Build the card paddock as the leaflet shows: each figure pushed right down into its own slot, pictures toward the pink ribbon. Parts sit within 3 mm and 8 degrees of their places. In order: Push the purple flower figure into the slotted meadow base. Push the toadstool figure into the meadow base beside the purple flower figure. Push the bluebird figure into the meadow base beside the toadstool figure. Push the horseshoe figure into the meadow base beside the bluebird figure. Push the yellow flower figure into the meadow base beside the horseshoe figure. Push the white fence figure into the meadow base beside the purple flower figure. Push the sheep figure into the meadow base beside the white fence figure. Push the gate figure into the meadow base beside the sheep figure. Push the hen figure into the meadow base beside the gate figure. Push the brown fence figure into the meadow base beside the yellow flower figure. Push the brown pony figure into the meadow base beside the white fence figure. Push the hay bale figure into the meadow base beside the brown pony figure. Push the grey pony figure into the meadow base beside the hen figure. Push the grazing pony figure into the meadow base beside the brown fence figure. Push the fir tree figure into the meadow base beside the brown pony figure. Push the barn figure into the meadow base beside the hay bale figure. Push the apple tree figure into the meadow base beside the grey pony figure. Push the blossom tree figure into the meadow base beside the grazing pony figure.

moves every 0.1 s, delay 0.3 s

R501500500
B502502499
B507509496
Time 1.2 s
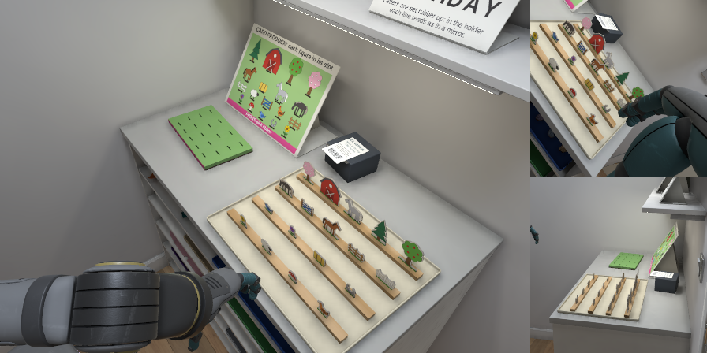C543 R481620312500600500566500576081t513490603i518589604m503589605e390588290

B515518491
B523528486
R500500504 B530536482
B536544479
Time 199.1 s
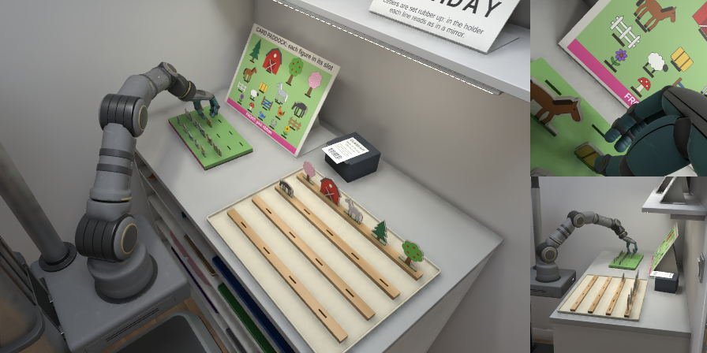C543 R444677519506600503586493550015t513526605i517553606m503553605e417617426

R546489451
R549494448500498500500
R550497448
R551497448
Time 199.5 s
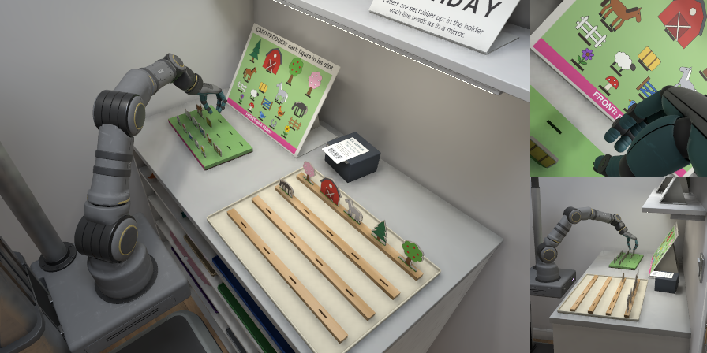C543 R453668510506600503585493552015t513526605i517553606m503553605e419610418

R551497448500499500500
R551496448
R550497448500499500500
R550497448500499500500
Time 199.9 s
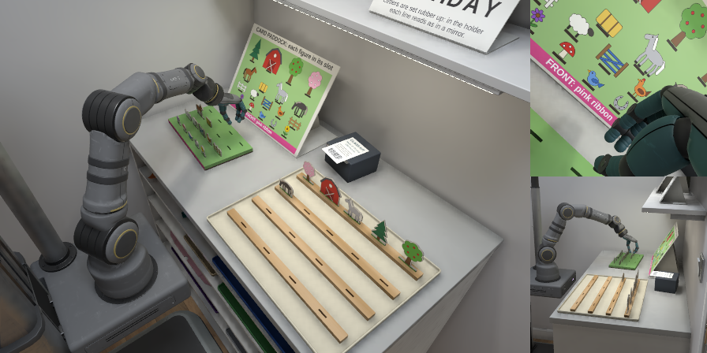C543 R470667493506600503584493553015t513526605i517553606m503553605e421603405

R550497448500499500500
R551496448
R550497448500499500500
R550497448500498500500
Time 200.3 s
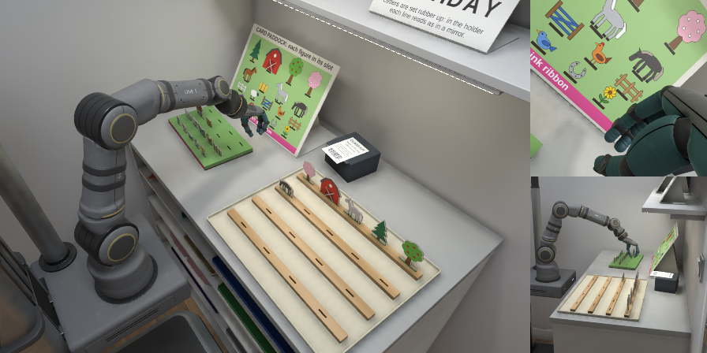C543 R488666476507600504584492554015t513526605i517553606m503553605e422600396

R550497448
R551497448500498499500
R551497448
R551498448
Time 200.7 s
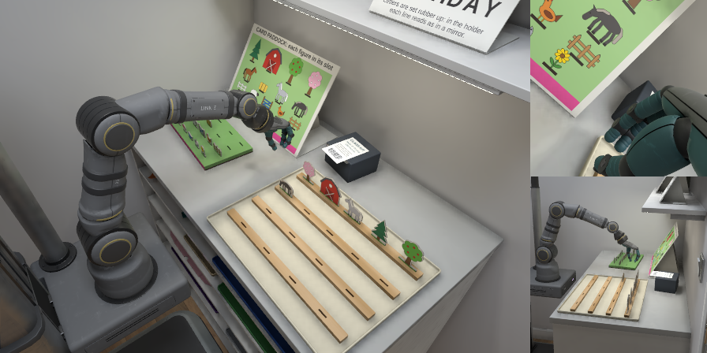C543 R505665459506600504583493556015t513526605i517553606m503553605e425599391

R550499448500499500500
R550500447500498500500
R550499448
R549498448
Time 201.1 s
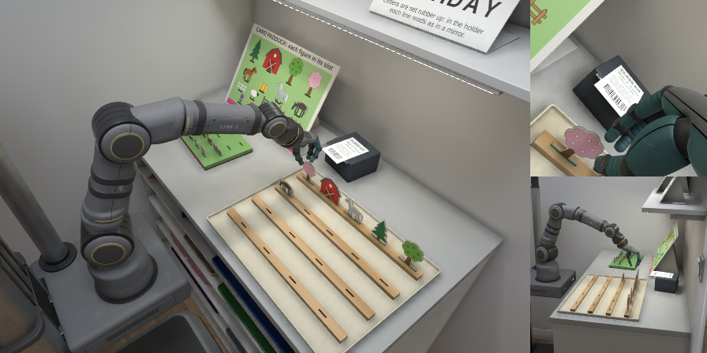C543 R522664442507600504582492557015t513526605i517553606m503553605e431600388

R548497450500499499500
R541502457
R532509467501499499500
R519514481
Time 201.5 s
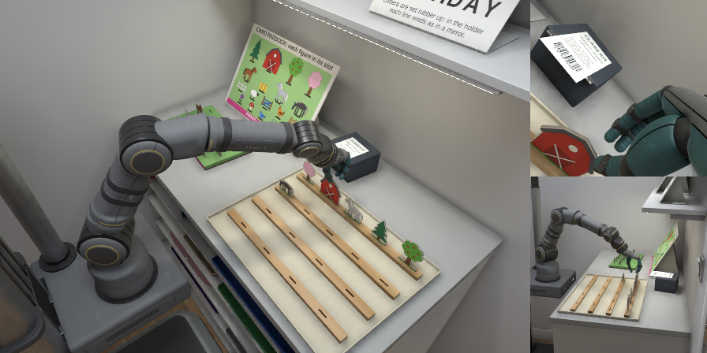C543 R542664423506600504581492558015t513526605i517553606m503553605e445607383

R509516491
R502511498
hold
hold
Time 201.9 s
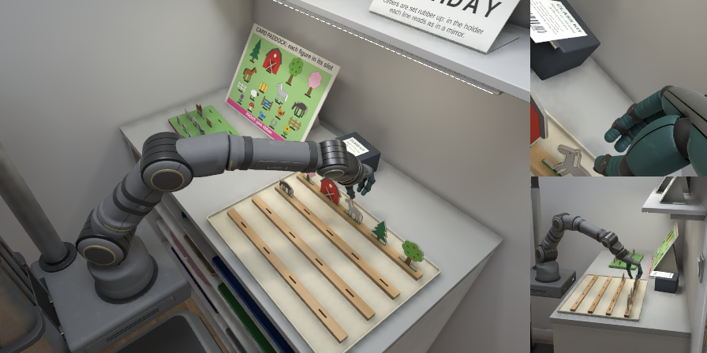C543 R550667414507600505580491559015t513526605i517553606m503553605e451611380

hold
hold
R500500500
hold
R500501501
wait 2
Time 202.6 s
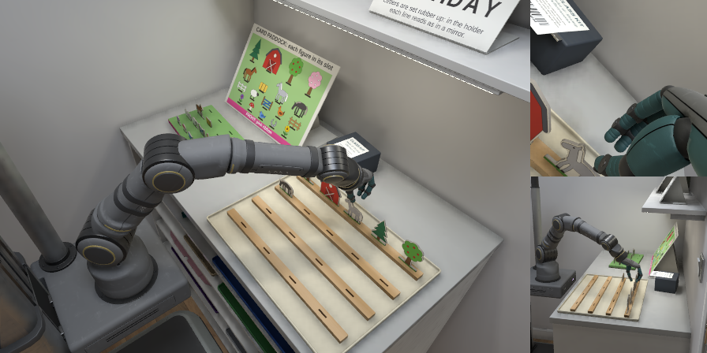C543 R550669414507600505580491559015t513526605i517553606m503553605e452612379

hold
R499508501
R498517501
R498528501
R499532501
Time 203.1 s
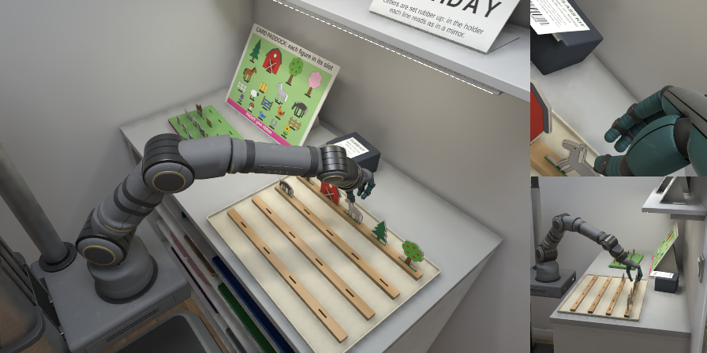C543 R550669415507600505580491559015t513526605i517553606m503553605e452612380

R499529500
R500521500
R500512500
hold
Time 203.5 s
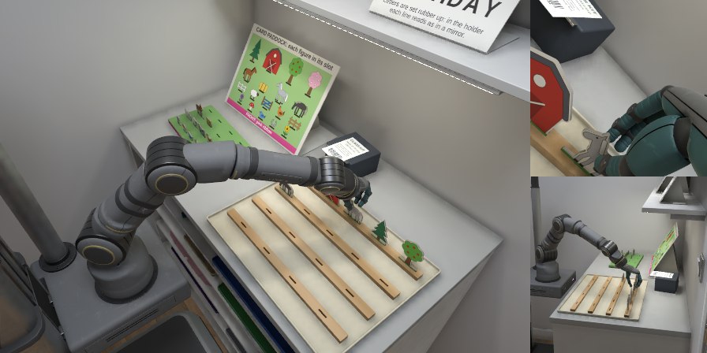C543 R550678415507600505580491559015t513526605i517553606m503553605e453613379

hold
R500500500
hold
Rt500504500i500496500m500497500
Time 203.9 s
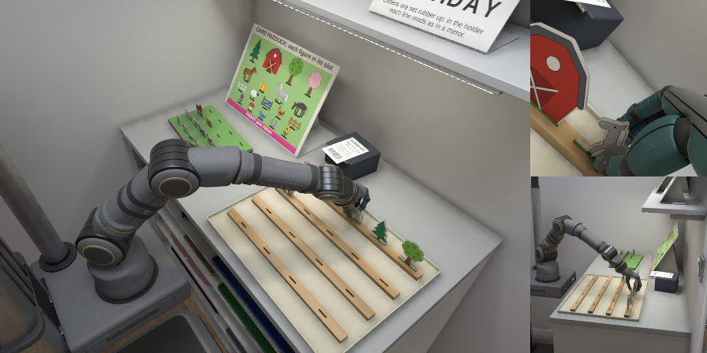C543 R550682415507600505580491559015t513526605i517553606m503553605e454614379

Rt500506500i500494500m500495500
Rt500506500i500494500
Rt500506500i500493500m500495500
Rt500506500i500493500m500495500
Rm500495500
Rt500503499m500499500
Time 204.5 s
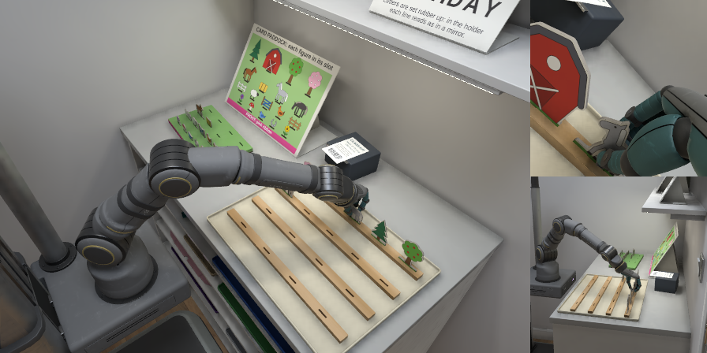C543 R550682415507600505580491559004t513532605i517548606m503549605e454614379

Rt501509496i500494498m500499499
Rt501515494i499492497m501498498
Rt502518493i499490496m501497498
hold
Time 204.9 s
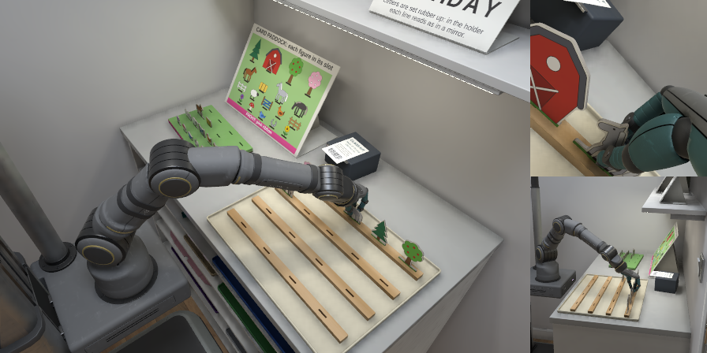C543 R550682415507600505580491559000t513532606i518544606m503545606e454614379

Rt502517494
R500499500i499492497
R500497500
R500493500
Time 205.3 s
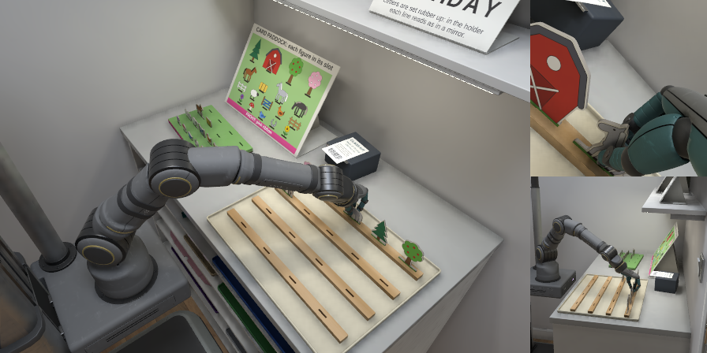C543 R550682415507600505580491559000t513533605i518543606m504544604e454614379

R500487500
R500483500
R500483500
R500486500
R500491500
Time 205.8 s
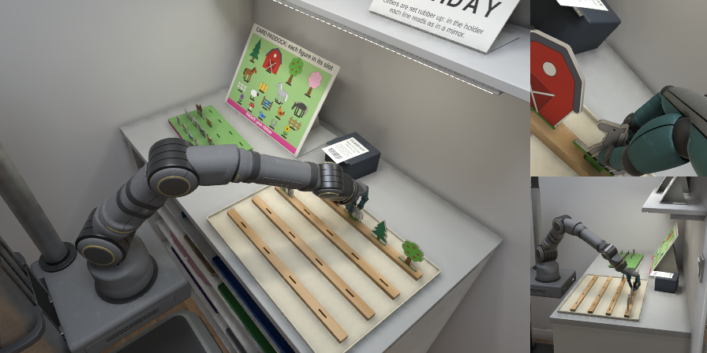C543 R549679415507600505580491559000t512533605i517543606m504545605e453613379

hold
hold
hold
R500490500
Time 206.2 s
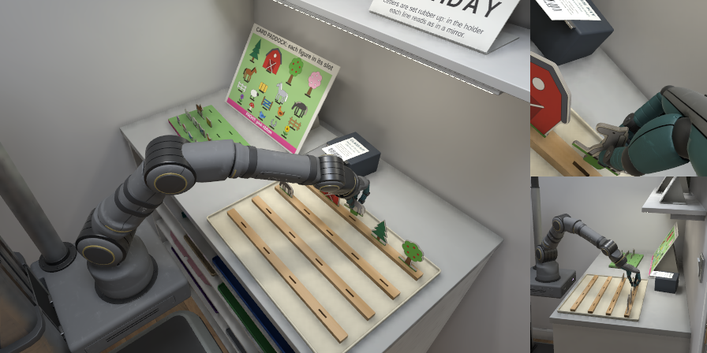C543 R549675415507600505580491559000t512533605i517542605m504545605e452612379

R500479500t504517494
R500464501499501501500
R497456504499502501500
R486458518499503501500
R474467533
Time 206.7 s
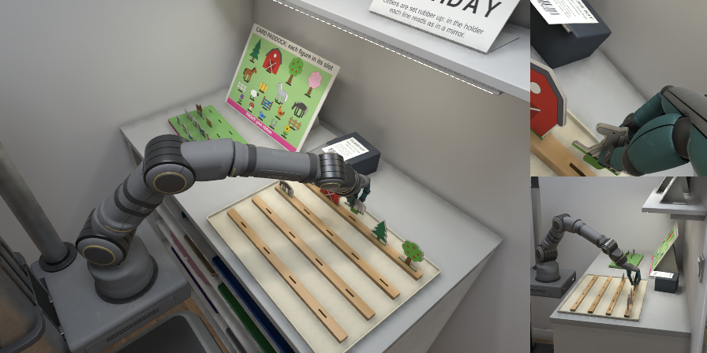C543 R549671415507600505580491559000t512533605i517542605m504545605e451611380

R463482547500503501500
R458492552500503501500
R456498554499503501500
R455499555499503501500
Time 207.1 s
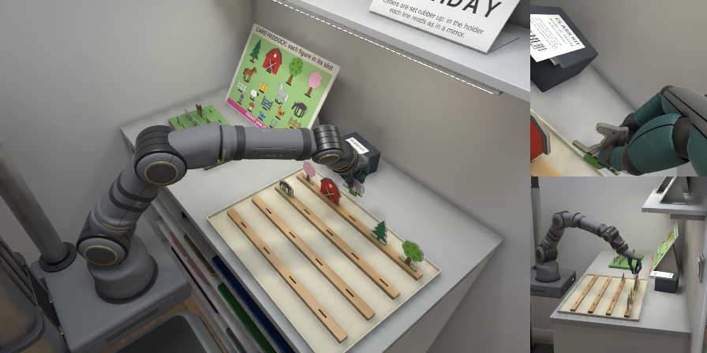C543 R546659420506600504582492557000t512533605i517543606m504545605e447608382

R455500555
R454502555500503502500
R453503553
R453504553499503502500t504518493
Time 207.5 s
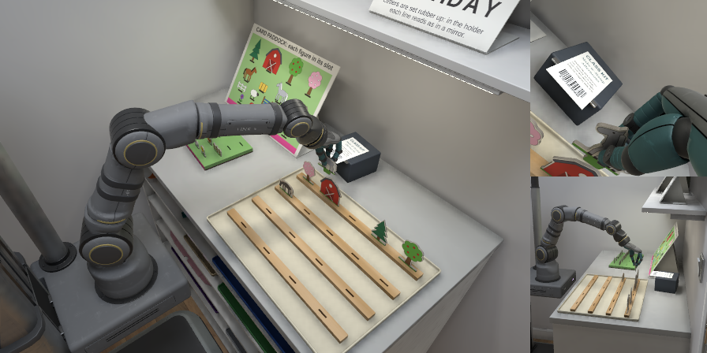C543 R531657437506600503584493554000t512533605i517543606m504545605e436603388

R452506551499503501500
R451507551499503501500
R450509549500503501500
R449510548500503501500
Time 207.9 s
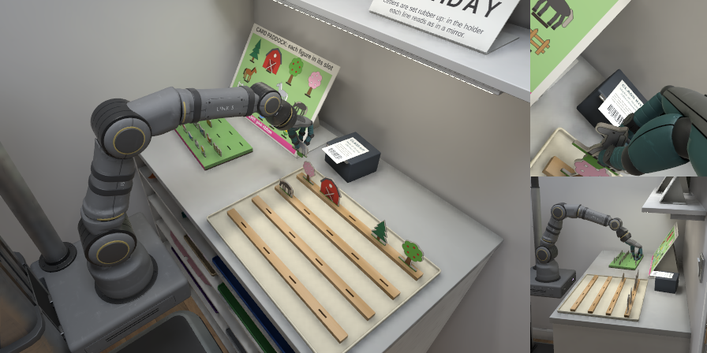C543 R514658455504600503586495551000t512533605i517543606m504545605e429601392

R448511547500503501500
R447511546500503502500
R447510545500503502500
R446510544
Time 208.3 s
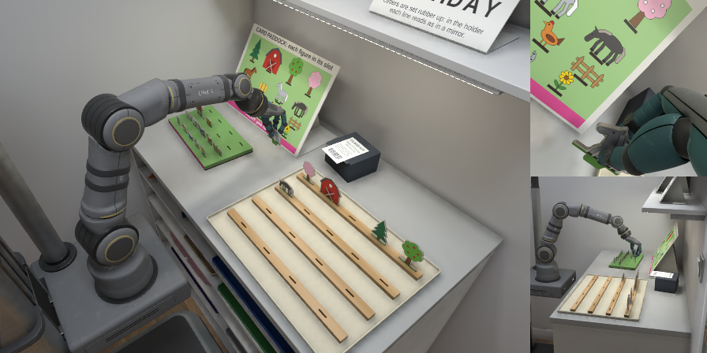C543 R495662474504600502588496548000t512533605i517543606m504546605e424601397

R446510544499503501500
R446511543
R447511542500503501500
R451512538500503501500e495514527
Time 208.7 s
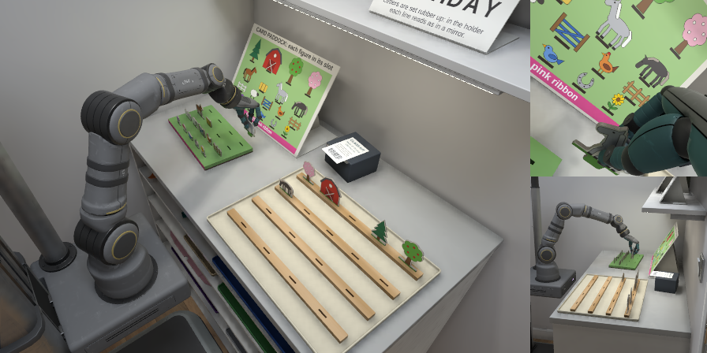C543 R478665487502600501589498545000t512533605i517543606m504546605e422602402

R462517529
R476522519t505518493i500493497
R488522509500501500500
R496516503
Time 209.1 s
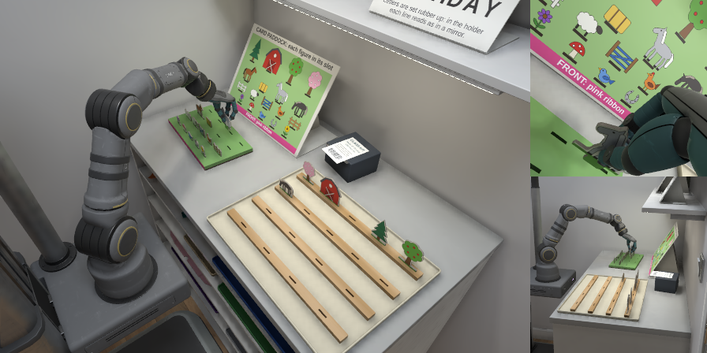C543 R460669501501600500591499542000t512533605i517543606m504546605e419606412

R500509500
hold
hold
hold
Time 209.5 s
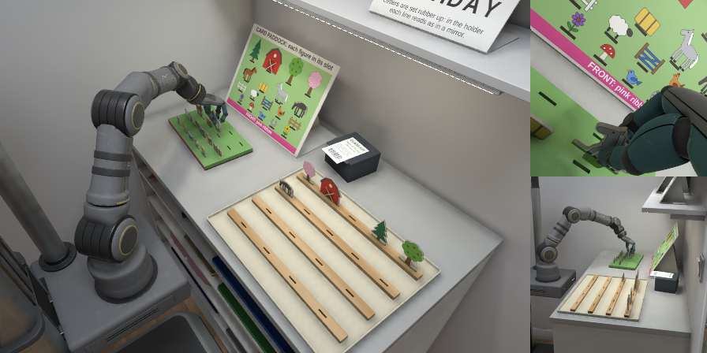C543 R453676506501600500591499541000t513533605i518543606m504546605e419609417

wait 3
R501499499
hold
hold
R501500499
R501503499499500501500
R501505499498500501500
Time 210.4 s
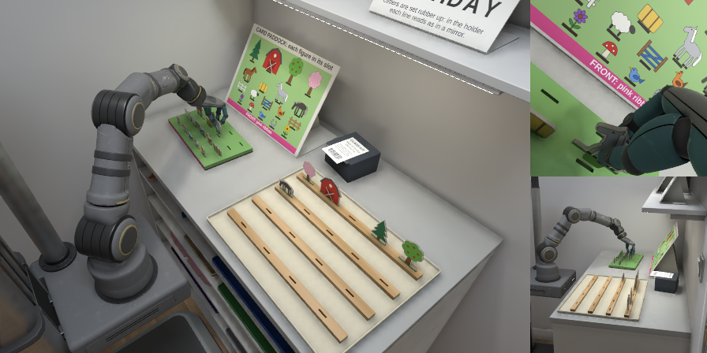C543 R453677505501600500591499541000t513533605i518543606m504546605e419609417

R501507499
R501506499
R501507499
R501507499
R500507499
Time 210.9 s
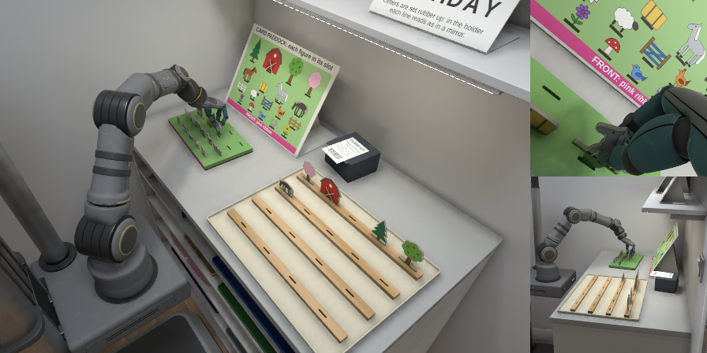C543 R453678505500600498591500541000t513533605i518543606m504546605e419610418

R500507500
R500506500
hold
R501501499
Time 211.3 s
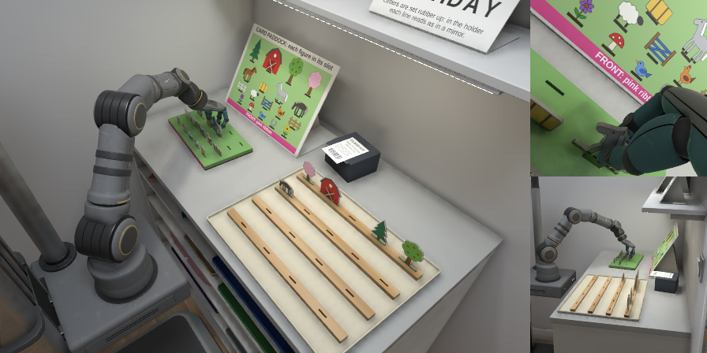C543 R453681505500600498591500541000t513533605i518543606m504546605e419610418

hold
hold
Rt503511496i499496499m500498499
Rt501502500i500499500m500499500
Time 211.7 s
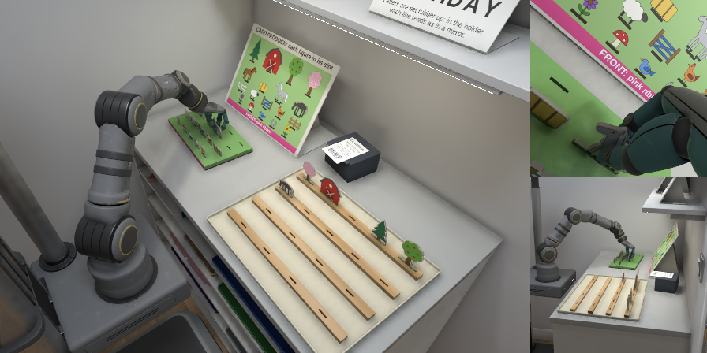C543 R453682505500600498591500541000t513533605i518543606m504546605e419611419

Rt500499500i500501500m500501500
Rt500499500i500501500m500502500
Rt500499500i500502501m500503500
Rt500498500i500504501m500503500
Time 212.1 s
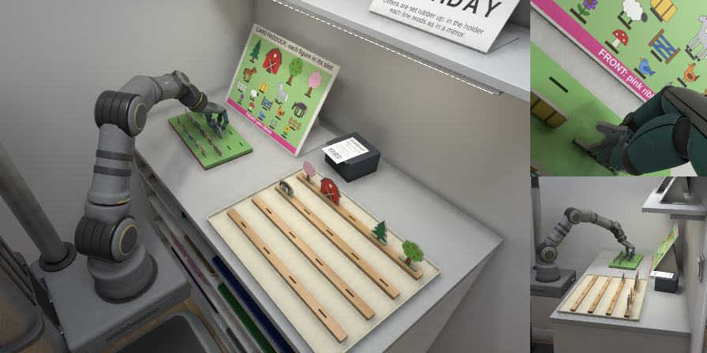C543 R453682505500600498591500541000t513533605i518544606m504546605e419611419

Rt500494499i500512500m500507500
Ri500513500
Rt500496499i500506499m500503500
hold
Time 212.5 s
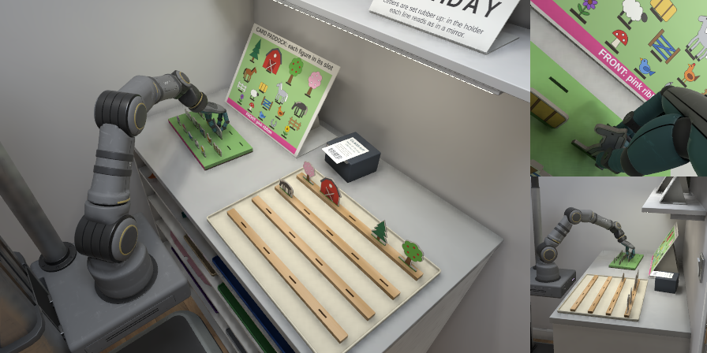C543 R453682505500600498591500541004t513530606i518545606m504549605e419611419

R501498499t500500499
R501494499t500501500
R501489499m499500500
R501482500
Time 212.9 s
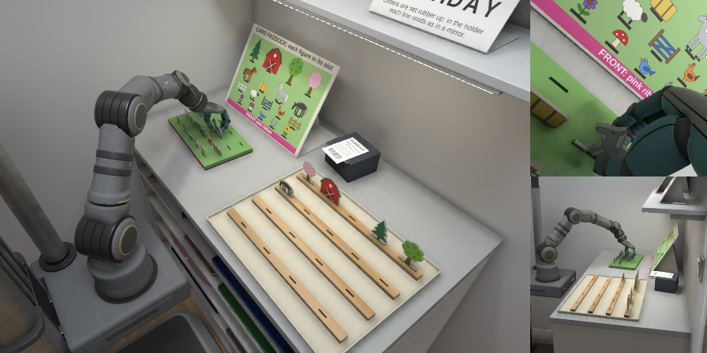C543 R453682505500600498591500541017t513525605i518554606m504554605e419611419

R500477500
R500471500
R503471496
R509473489500499499500
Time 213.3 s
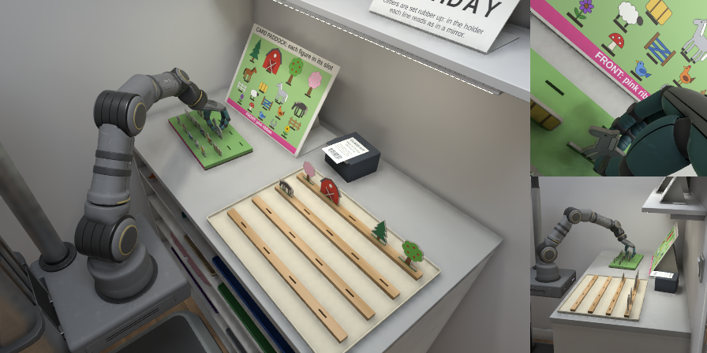C543 R453679505500600498591500541015t513526605i518554606m503553605e419610418

R517480478500498499500
R528487465500496499500
R536493454501495499500
R542497446501495499500
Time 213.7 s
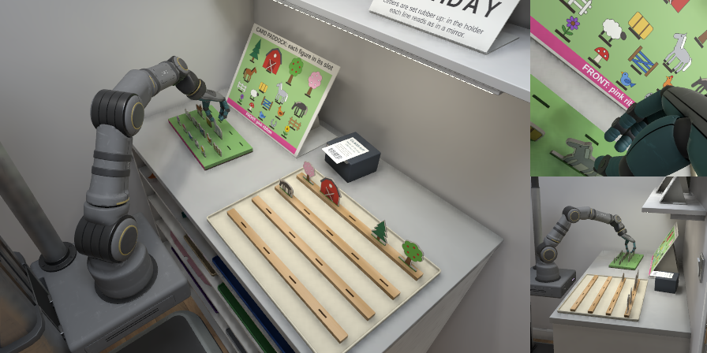C543 R454670504501600498591500541015t513526605i518554606m503553605e419608415

R544498443502495499500
R544498442501495498500
R545499442501496498500
R544502442501496498500
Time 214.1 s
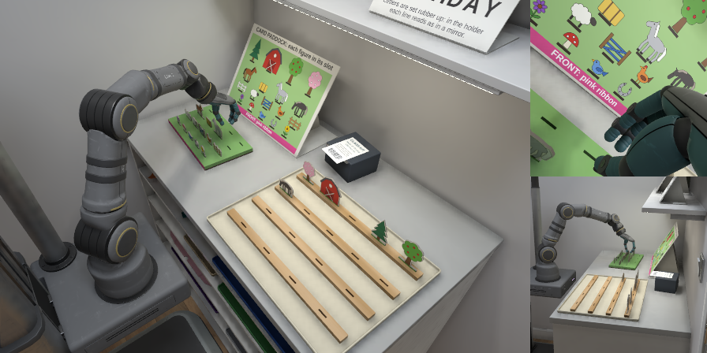C543 R465667491502600500589498546015t513526605i518554606m503553605e419602404

R545505442501495499500
R544508443501495499500
R544509443501495499500
R544509444501495498500
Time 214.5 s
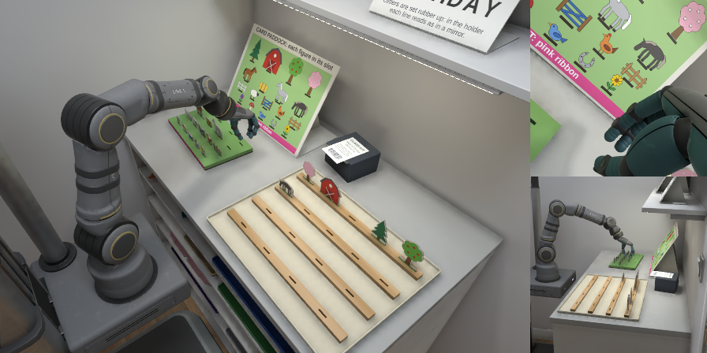C543 R480667472504600502586495550015t513526605i518554606m503553605e418598392

R542509446501495498500
R537508453501496498500
R529508463501497499500
R520508475
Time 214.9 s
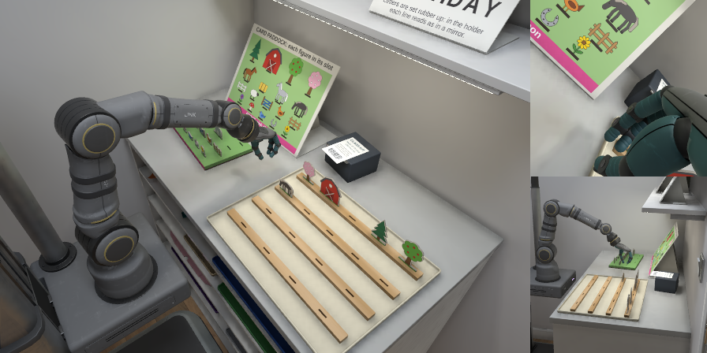C543 R495670454505600503583494555015t513526605i518554606m503553605e418597386

R512507484500498499500
R506505493
hold
hold
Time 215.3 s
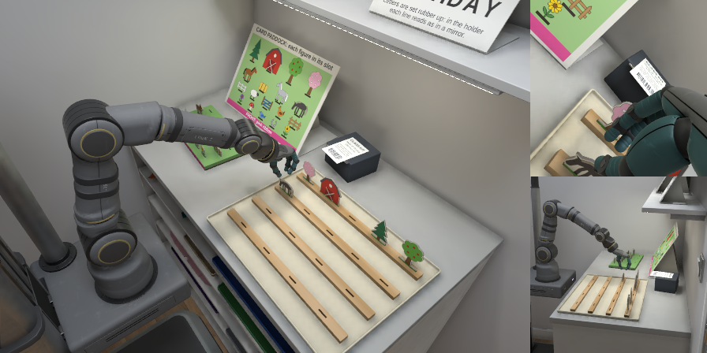C543 R506672440507600505581492558015t513526605i518554606m503553605e421597385

hold
hold
hold
R500500500
R500501501
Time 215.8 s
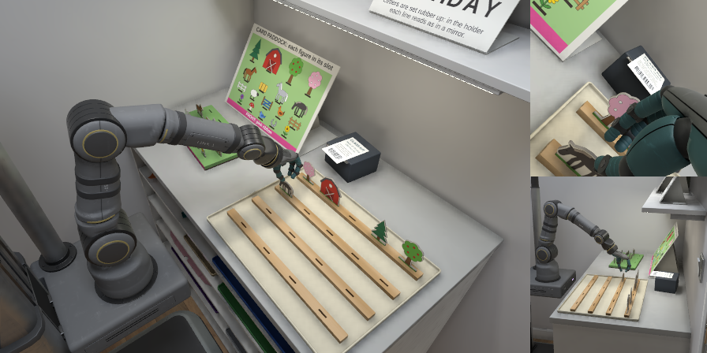C543 R508674438507600505580491559015t513526605i518554606m503553605e422597385

hold
hold
R500500500
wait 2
R500505499
R500510498
R500517498
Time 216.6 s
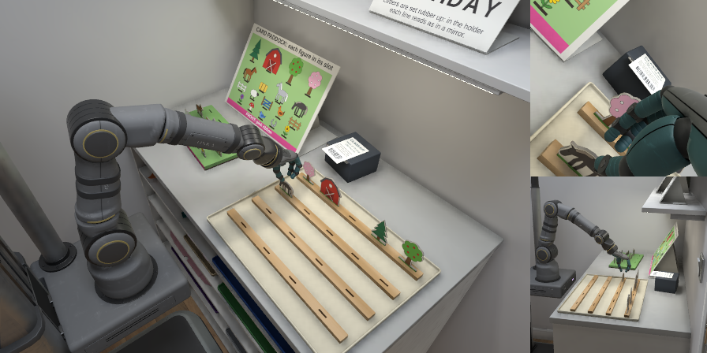C543 R508674439507600505580491559015t513526605i518554606m503553605e422597385

R500520499
R500518500
R500514500
R501507500
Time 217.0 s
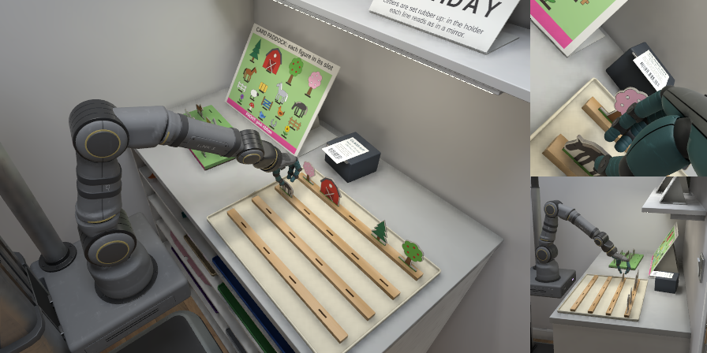C543 R507678438507600505580491559015t513526605i518554606m503553605e422598386

hold
hold
hold
Rt500503500i500496500m500498500
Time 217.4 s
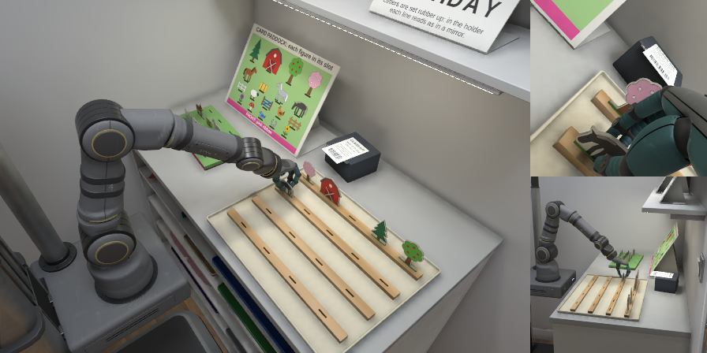C543 R507682438507600505580491559015t513526605i518554606m503553605e425598387

Rt500505500i500494500m500495500
Rt500505500i500494500
Rt500505500i500494500m500495500
Rt500505500i500494500m500495500
Rt500505500i500494499m500495500
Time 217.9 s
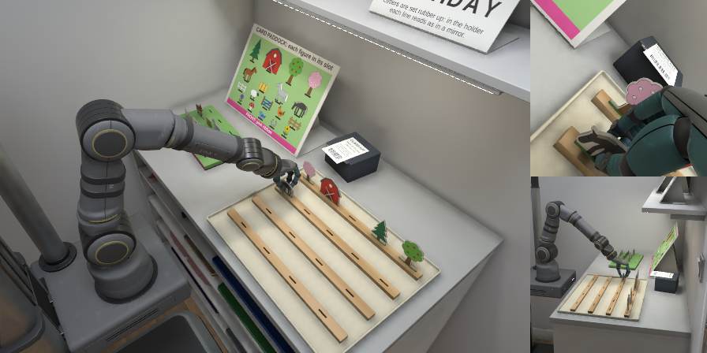C543 R507682438507600505580491559008t513529605i518549606m503550605e425598387

Rt500501500i500497499m500495500
Rt500506498i499495498m501499499
Rt501512495i499492497m501499498
Rt502516493i499490496m501498498
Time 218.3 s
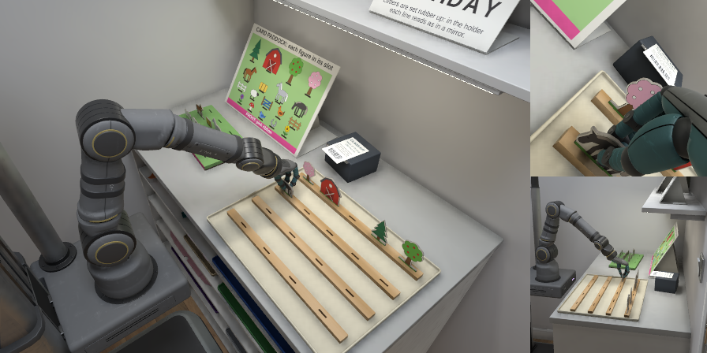C543 R507682438507600505580491559000t513532605i518544606m503545606e425598387

Rm500496498
Rt501513495
hold
R500497500
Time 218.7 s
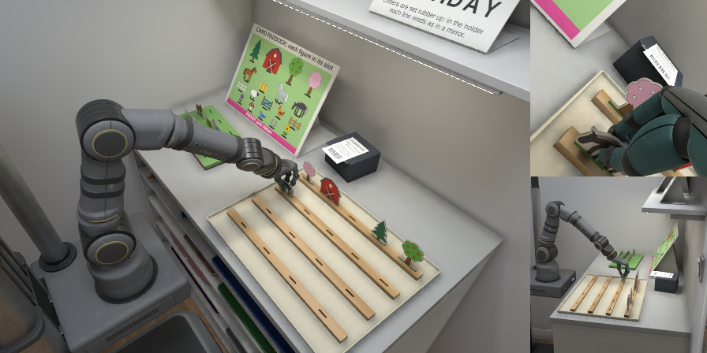C543 R507682438507600505580491559000t513534604i518544606m504546605e425598387

R500494500
R500488500
R501483499
R501482499
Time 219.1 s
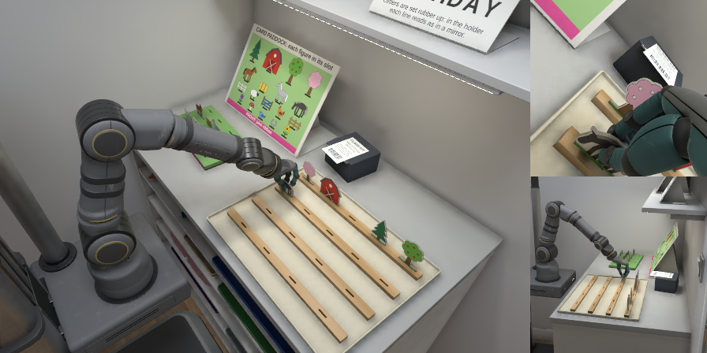C543 R507682438507600505580491559000t513534604i519544606m503545605e425598387

R501485499
R500492500
hold
hold
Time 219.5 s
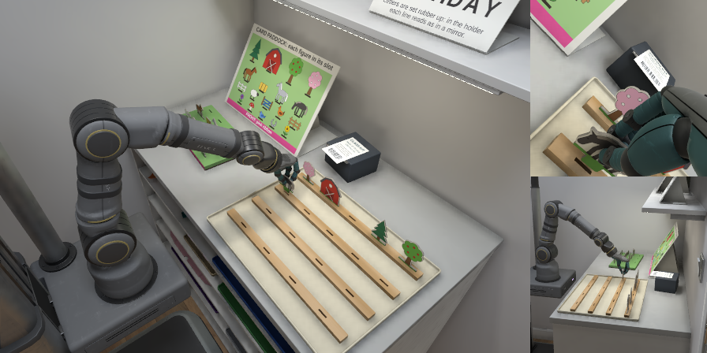C543 R507676438507600505580491559000t513534604i519544606m503545605e422598385

hold
R500491501
R500482503500501500500
R499472513t502514495
R498468525500502500500
